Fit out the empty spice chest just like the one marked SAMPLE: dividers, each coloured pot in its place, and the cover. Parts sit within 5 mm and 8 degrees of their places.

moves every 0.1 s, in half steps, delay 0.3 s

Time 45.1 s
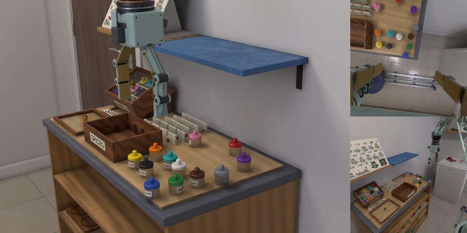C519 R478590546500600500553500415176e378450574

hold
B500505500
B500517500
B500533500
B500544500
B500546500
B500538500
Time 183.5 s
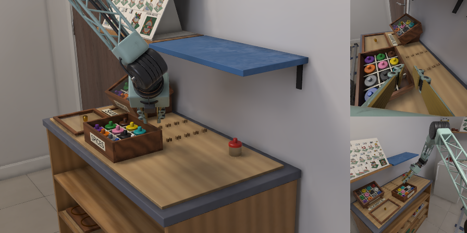C519 R481630642500566575600501499032e399489596

R622506460498544496500
R622508460496544496500
R624506462496546498500
R622506462494546498500
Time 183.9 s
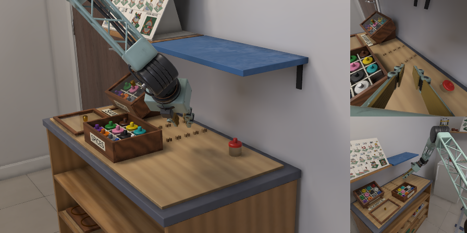C519 R506631634521565573596502471032e402496592

R620506464494542498500
R604506471494536498500
R579508478494530498500
R545510488494520496500
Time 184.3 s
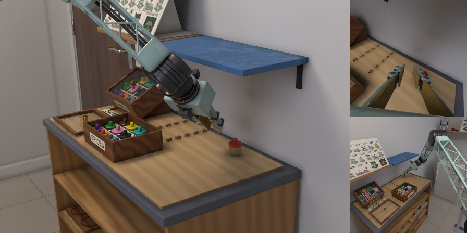C519 R531633626538568563584502446032e406503592

R516508497496510496500
R504508500
hold
hold
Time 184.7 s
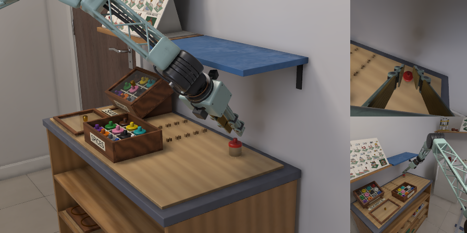C519 R544635623547570554575501433032e409508595

hold
hold
R500500498
hold
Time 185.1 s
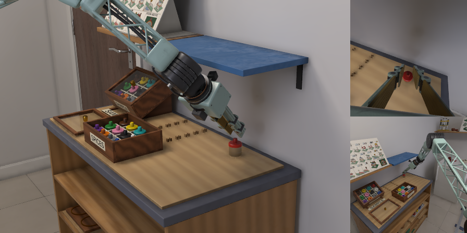C519 R544635623548570553574500433032e409508595

R500498496
hold
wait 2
R500516500
R500530500
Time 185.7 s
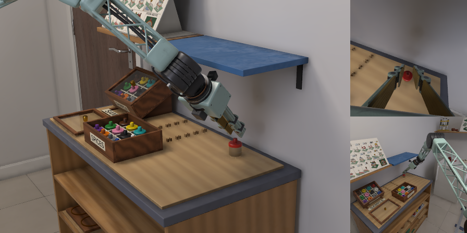C519 R544635622548570553574500433032e409508595

R502532500
R500518500500500500468
R500506500
hold
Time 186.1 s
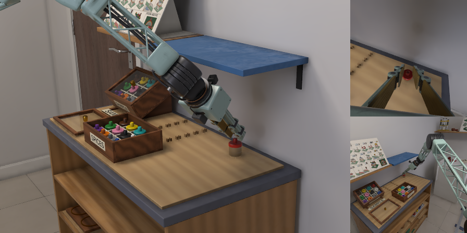C519 R545640622548570553574500433032e410511595

hold
hold
hold
R500496500
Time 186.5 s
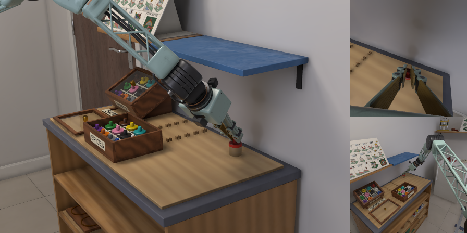C519 R545640622548570553574500433013e410512595

R500482500
R492466500500498500500
R460460500502484498500
R422464500504468496500
R392464501504456496500
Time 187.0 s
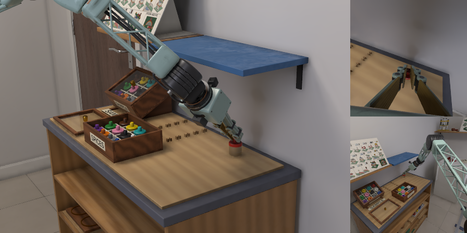C519 R545639622549570553574500433012e410511595

R376462506502446500500
R369458511496442506500
R369458517492438510500
R372458530487436511500
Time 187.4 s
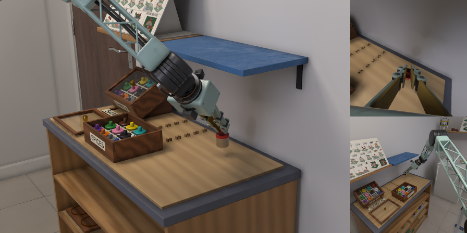C519 R531631622542567561584497446012e405501591

R376464538487436511500
R375474550493438512500
R379482556501442510500
R397496549510450508500
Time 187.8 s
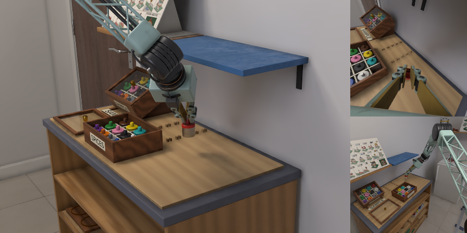C519 R501622627511573568599496488012e399489592

R422506538514462507500
R457514522512478505500
R484514507508490504500
R496508500
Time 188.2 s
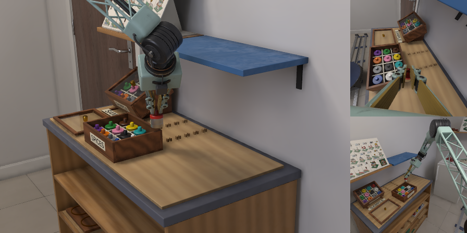C519 R480618636487574566598499520012e398486597

hold
hold
hold
hold
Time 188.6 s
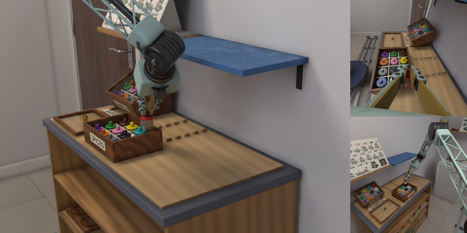C519 R475621638478569569595500530012e401491597

hold
R500500502
hold
hold
hold
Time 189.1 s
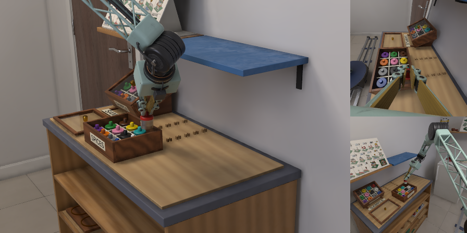C519 R474621638478569569595500530012e401491597

R500524498
R502548498
R502570498
R500572498
R500558500
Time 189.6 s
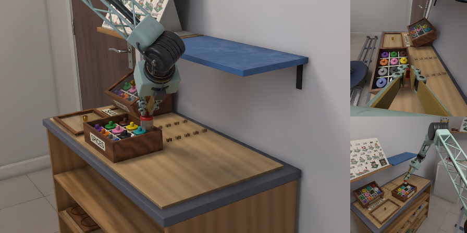C519 R474622638478570568595500530012e401491597

R500538500498502498510
R500516500496500498508
R500506500
hold
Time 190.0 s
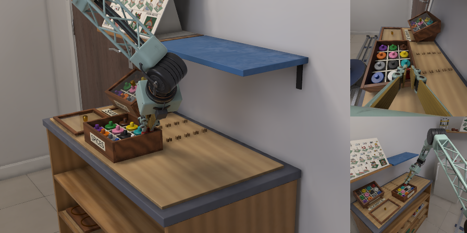C519 R475637638478568569595500530012e406502596

hold
hold
R500476500
R496454504
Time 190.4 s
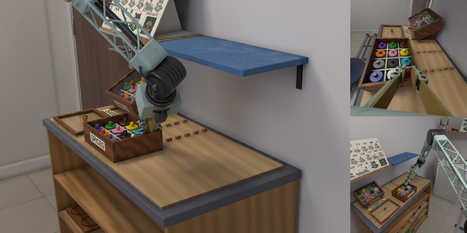C519 R475638638478570568595500531020e406501596

R473450529490500499500
R447470557478500497500
R424480586470498497500
R413482594464496496520
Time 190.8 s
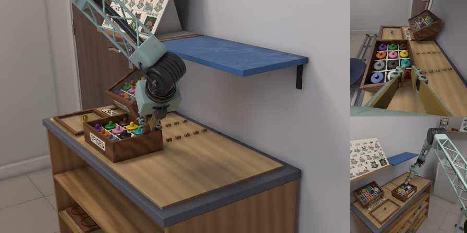C519 R474634639478570568595500530020e404498597

R411488598462496494500
R409494600460498494500
R411500600460500494500
R413508600462500492500
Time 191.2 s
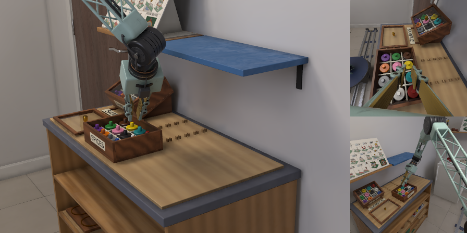C519 R461629654481581555595503530020e394477613

R413514598466498492500
R415520594470498492500
R417526592474498491500
R417528590476498491500
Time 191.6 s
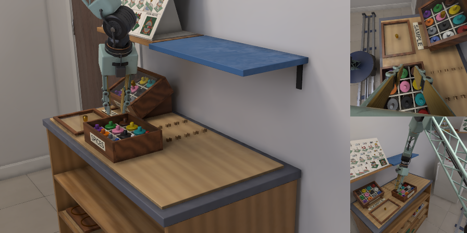C519 R442629674486594532596504528040e379459638

R417532590478498491500
R419534590480496491500
R426530578484496491500
R439528563488498493500
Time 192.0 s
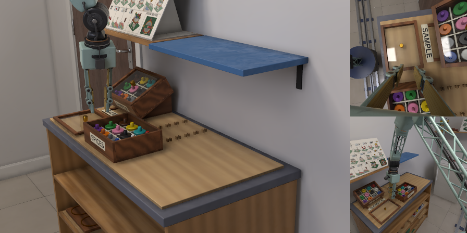C519 R424634693493599513596503528040e367453660

R464522538
R485516515
R498508500
R500504498502500502500
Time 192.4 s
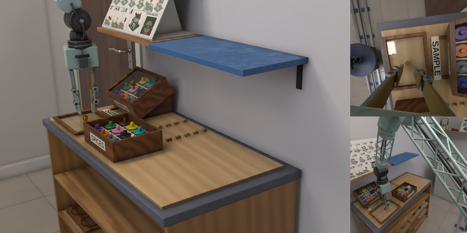C519 R409641710500600501595499530040e359454680

hold
hold
R502516500
R502530500
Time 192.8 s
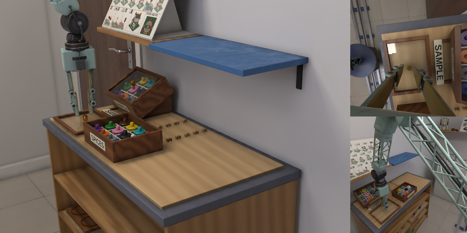C519 R407643712500600500595500530040e359455682

R502532500
R500516500500500500460
R498506500
hold
